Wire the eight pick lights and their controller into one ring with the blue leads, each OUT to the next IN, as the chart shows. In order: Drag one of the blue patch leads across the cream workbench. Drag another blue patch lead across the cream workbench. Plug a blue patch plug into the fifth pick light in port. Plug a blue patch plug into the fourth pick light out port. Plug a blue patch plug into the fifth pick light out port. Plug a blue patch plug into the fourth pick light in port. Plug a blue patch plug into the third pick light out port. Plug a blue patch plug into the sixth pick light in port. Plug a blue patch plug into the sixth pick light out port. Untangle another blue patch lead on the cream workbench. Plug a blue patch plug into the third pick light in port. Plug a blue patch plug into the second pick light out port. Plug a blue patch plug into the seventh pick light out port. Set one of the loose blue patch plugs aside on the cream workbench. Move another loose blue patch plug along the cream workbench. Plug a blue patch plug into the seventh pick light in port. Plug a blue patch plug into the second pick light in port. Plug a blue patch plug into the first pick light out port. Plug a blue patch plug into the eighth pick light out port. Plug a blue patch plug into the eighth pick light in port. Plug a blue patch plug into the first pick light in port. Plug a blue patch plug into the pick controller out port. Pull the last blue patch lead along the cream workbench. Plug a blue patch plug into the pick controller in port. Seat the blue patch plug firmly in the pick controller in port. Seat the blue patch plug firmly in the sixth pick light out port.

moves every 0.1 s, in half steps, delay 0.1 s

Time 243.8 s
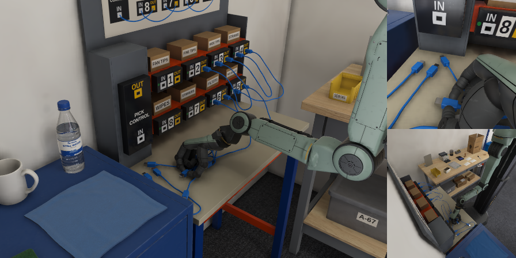C528 R497677500464587465430500571004t524536629i525567631m508552589r487549577e605621444

R507474498500512500500m500500496r500500497
R509466506499520502500t501520491i504482489m500500496r500500497
R511470513499528502500t500516493i503484491m500500496r500500497
R508472517500532500500t501518491i504482489m500500496r500501497
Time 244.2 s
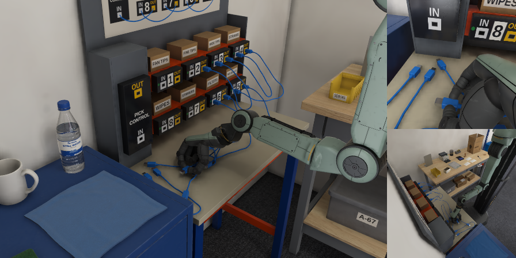C528 R498672501460587469439500579003t524538629i524567632m508552584r486549573e609621441

R508474517501532498500t501520490i504480488m500500496r500501497
R508474517500532500500t501521489i503480486m500500496r500501497
R508474519500532500500m500500496r500501497
R509474519500532500500m500501497
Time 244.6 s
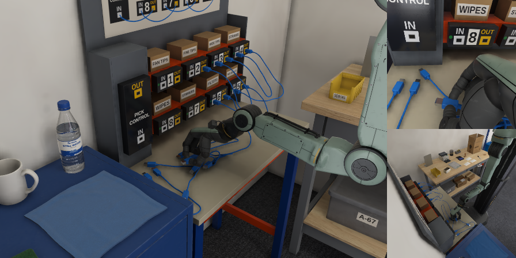C528 R500666505454586480460500592002t523538629i525567632m508552579r486550570e611621440

R512472524500534500500r500501498
R517468529501534498500
R520464532501532498500
R520464534500532500500
